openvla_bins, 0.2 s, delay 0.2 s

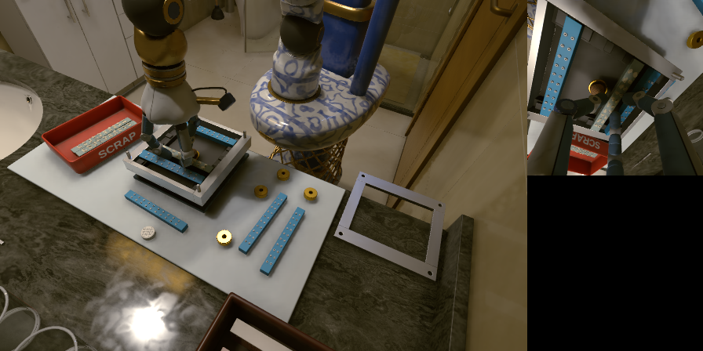R -157 -42 549, -8 69 72, -47 61 -64, 26, tips 0 -21 147, 18 11 146, -18 11 146. Camera 481, 4 -64 -77

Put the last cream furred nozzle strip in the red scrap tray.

128 129 129 128 128 128 46 128 128 128 128 128 128 128 128 128
